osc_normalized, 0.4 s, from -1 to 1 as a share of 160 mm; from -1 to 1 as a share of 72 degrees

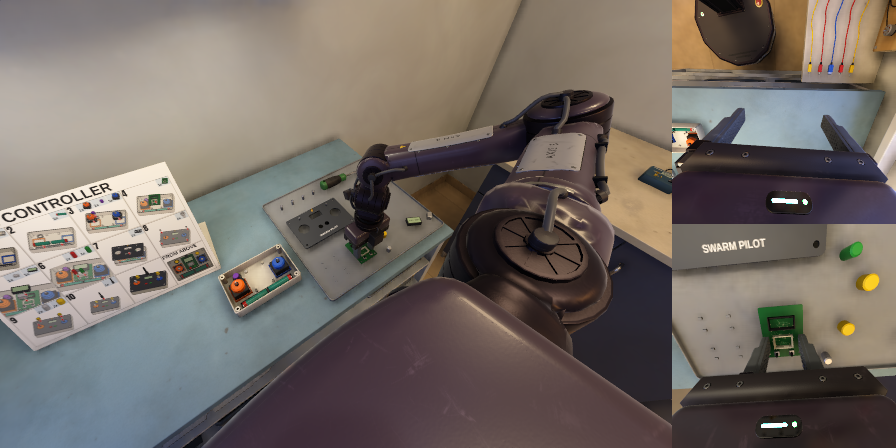R 331 -401 26, 0 0 -100, -17 -99 0, 40. L 337 278 233, 0 0 -100, 24 97 0, 110. Base. Head -46 52. Camera 106 -55 652, 43 -45 -78, -72 -70 0

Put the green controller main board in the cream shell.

[0.000, 0.000, 0.000, -0.002, -0.002, 0.000, 0.95, 0.000, 0.000, 0.000, 0.000, 0.000, 0.000, -1.00, 0.000, 0.000, 0.000, 0.000, 0.000]
